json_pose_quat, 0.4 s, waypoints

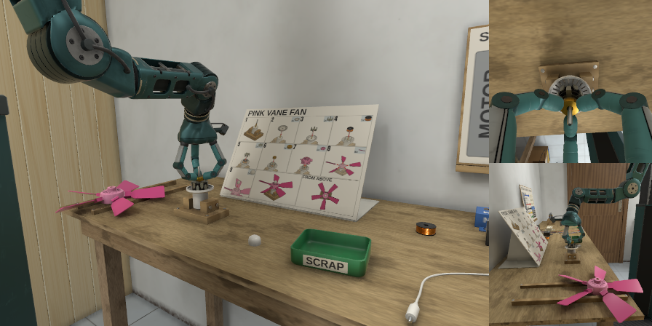R 427 -220 873, 0 0 -100, -97 -25 0, 20, tips 0 -19 135, 15 9 135, -15 9 135. Base. Camera -331 -291 1035, 99 -5 -16, -6 -100 -3
{"arm": {"position": [0.427, -0.220, 0.873], "rotation": [0.002, 0.789, -0.614, -0.001], "gripper": 0.020, "thumb": [0.000, -0.019, 0.135], "index": [0.015, 0.009, 0.135], "middle": [-0.015, 0.009, 0.135]}, "base": [0.000, 0.000, 0.000]}

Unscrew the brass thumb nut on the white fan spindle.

{"arm": {"position": [0.427, -0.220, 0.872], "rotation": [0.003, 0.985, -0.175, 0.000], "gripper": 0.005, "thumb": [0.000, -0.011, 0.130], "index": [0.003, 0.002, 0.126], "middle": [-0.002, 0.002, 0.126]}}
